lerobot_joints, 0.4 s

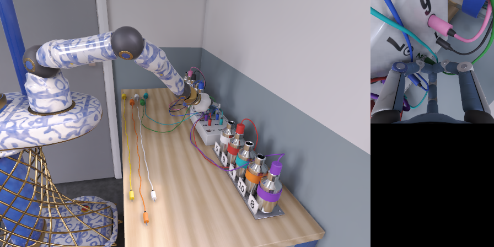R joints 33 70 44 92 -6 -15 -46, 748 64 84, 76 34 -55, 52 20 83, 0, tips 0 -6 131, 7 4 132, -6 5 132. Torso joints 557. Base. Camera 320 -913 559, 25 85 -47, 97 -25 6
{"j1.pos": 33.0, "j2.pos": 69.8, "j3.pos": 44.5, "j4.pos": 91.7, "j5.pos": -6.3, "j6.pos": -15.0, "j7.pos": -45.8, "grip.pos": 0, "thumb_x.pos": 0.0, "thumb_y.pos": -6.3, "thumb_z.pos": 131.0, "index_x.pos": 6.9, "index_y.pos": 3.8, "index_z.pos": 131.7, "middle_x.pos": -5.6, "middle_y.pos": 4.6, "middle_z.pos": 132.2, "t1.pos": 557.4, "forward.pos": 0.0, "left.pos": 0.0, "turn_left.pos": 0.0}

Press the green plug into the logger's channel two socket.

{"j1.pos": 33.0, "j2.pos": 69.2, "j3.pos": 44.5, "j4.pos": 91.9, "j5.pos": -6.2, "j6.pos": -14.7, "j7.pos": -45.5, "grip.pos": 0, "thumb_x.pos": 0.0, "thumb_y.pos": -3.3, "thumb_z.pos": 129.0, "index_x.pos": -0.3, "index_y.pos": -0.4, "index_z.pos": 127.2, "middle_x.pos": 1.4, "middle_y.pos": -1.2, "middle_z.pos": 127.2, "t1.pos": 556.8, "forward.pos": 0.0, "left.pos": 0.0, "turn_left.pos": 0.0}
